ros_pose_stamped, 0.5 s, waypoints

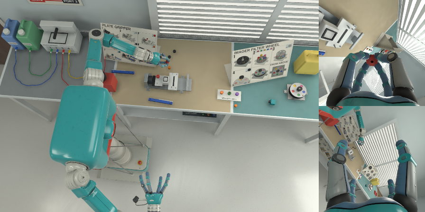R 419 -233 532, -10 99 -7, 92 12 37, 126, tips 0 -73 123, 72 0 123, 0 72 123, -72 0 123. L 394 541 244, 76 13 -63, -7 99 11, 20, tips 0 17 123, 17 0 123, 0 -17 123, -17 0 122. Base. Camera 528 -316 1814, -9 32 -94, 99 10 -6
right_pose: {position: {x: 0.4188, y: -0.2330, z: 0.5318}, orientation: {x: -0.382, y: -0.626, z: -0.542, w: 0.411}}
right_gripper: {position: 0.1261}
right_thumb: {thumb_x: 0.0000, thumb_y: -0.0726, thumb_z: 0.1232}
right_index: {index_x: 0.0724, index_y: 0.0000, index_z: 0.1233}
right_middle: {middle_x: 0.0000, middle_y: 0.0724, middle_z: 0.1233}
right_ring: {ring_x: -0.0724, ring_y: 0.0000, ring_z: 0.1233}
left_pose: {position: {x: 0.3939, y: 0.5410, z: 0.2440}, orientation: {x: -0.009, y: 0.903, z: 0.066, w: 0.424}}
left_gripper: {position: 0.0204}
left_thumb: {thumb_x: 0.0000, thumb_y: 0.0172, thumb_z: 0.1229}
left_index: {index_x: 0.0168, index_y: 0.0000, index_z: 0.1230}
left_middle: {middle_x: 0.0000, middle_y: -0.0166, middle_z: 0.1235}
left_ring: {ring_x: -0.0173, ring_y: 0.0000, ring_z: 0.1223}
base: {forward: 0.0000, left: 0.0000, turn_left: 0.000}

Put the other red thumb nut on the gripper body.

right_pose: {position: {x: 0.4193, y: -0.2331, z: 0.5316}, orientation: {x: -0.382, y: -0.626, z: -0.542, w: 0.411}}
left_pose: {position: {x: 0.3571, y: 0.4987, z: 0.1597}, orientation: {x: -0.232, y: 0.951, z: -0.013, w: 0.204}}
left_gripper: {position: 0.0052}
left_thumb: {thumb_x: 0.0000, thumb_y: 0.0012, thumb_z: 0.1144}
left_index: {index_x: -0.0053, index_y: 0.0020, index_z: 0.1100}
left_middle: {middle_x: 0.0020, middle_y: 0.0065, middle_z: 0.1105}
left_ring: {ring_x: 0.0022, ring_y: 0.0020, ring_z: 0.1114}
